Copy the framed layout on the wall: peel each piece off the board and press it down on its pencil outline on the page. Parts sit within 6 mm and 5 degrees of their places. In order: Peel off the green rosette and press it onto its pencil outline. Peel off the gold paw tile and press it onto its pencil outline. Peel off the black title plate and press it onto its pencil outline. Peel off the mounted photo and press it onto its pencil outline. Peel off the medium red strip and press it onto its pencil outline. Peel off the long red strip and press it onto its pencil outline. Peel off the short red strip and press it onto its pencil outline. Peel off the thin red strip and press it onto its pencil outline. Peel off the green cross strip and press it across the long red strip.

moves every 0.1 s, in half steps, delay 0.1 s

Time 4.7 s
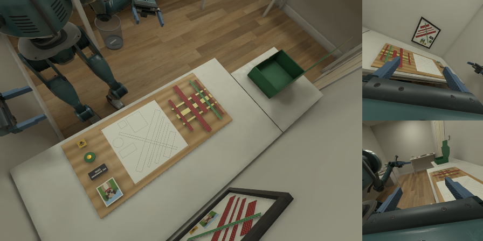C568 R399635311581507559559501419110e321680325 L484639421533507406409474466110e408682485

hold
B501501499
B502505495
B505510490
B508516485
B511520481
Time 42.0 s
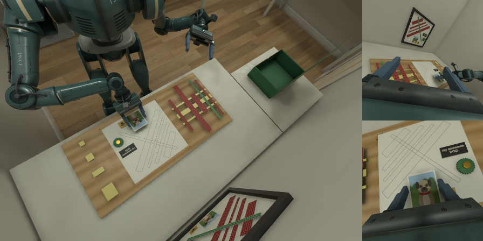C568 R473691318536581453421500439075e383643318 L541639383494507400403474504110e496682472

hold
hold
hold
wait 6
R500506500
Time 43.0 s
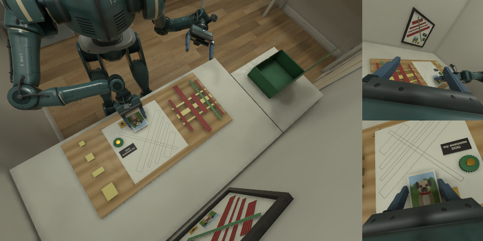C568 R474694319536581453421500439075e383645318 L541639383494507400403474504110e496682472

R500512500500500500507
R500510500
hold
hold
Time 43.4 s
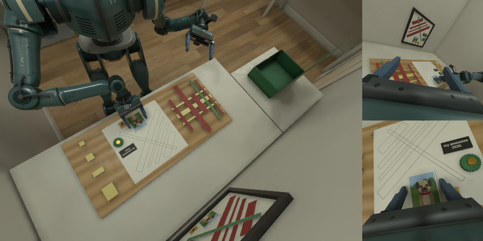C568 R474695318536581453421500439082e383645319 L541639383494507400403474504110e496682472

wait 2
R500494500
R500488500500500502460
R500484500500500500460
R500490500500500500463
R500498498
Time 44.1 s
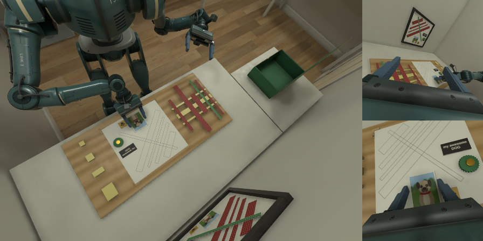C568 R474693319536581453421500439068e383645318 L541639383494507400403474504110e496682472

R500506498
R500510500
R500512500
R500512500
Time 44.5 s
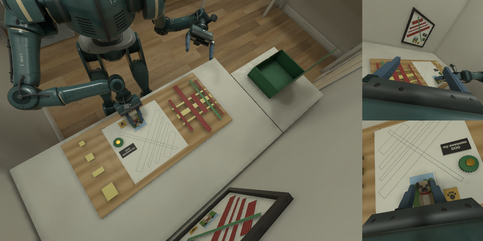C568 R473694318535581453421500439040e383645319 L541639383494507400403474504110e496682472

R500510500
hold
hold
hold
R500498502
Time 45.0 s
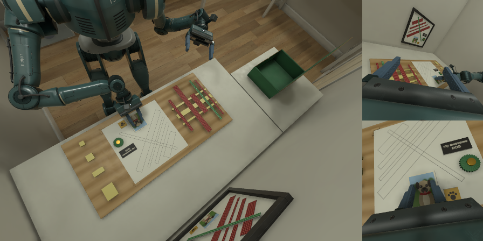C568 R474695318536581453421500439040e383645319 L541639383494507400403475504110e496682472

R498484500500500502540
R488464493500498500540
R473448483500498500540e469466487
R449442470500496500540e441454485
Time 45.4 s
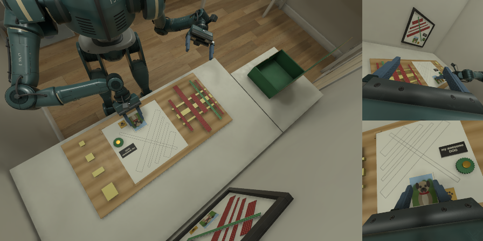C568 R472690317536581453421500439057e382644318 L541639383494507400403474504110e496682472

R430442459500494500540
R420446453500494500539
R416452448500494500500
R414456446500494500500
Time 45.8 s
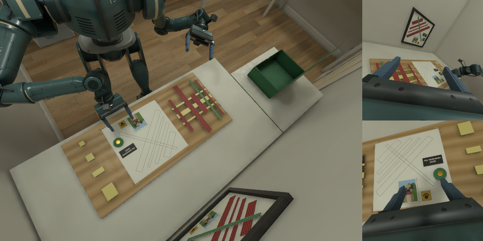C568 R457678309538581455424499435093e366634316 L541639383494507400403474504110e496682472

R412458448502494500500
R410460448500494500500e402456538
R410462446500494500500
R414466448500494500500
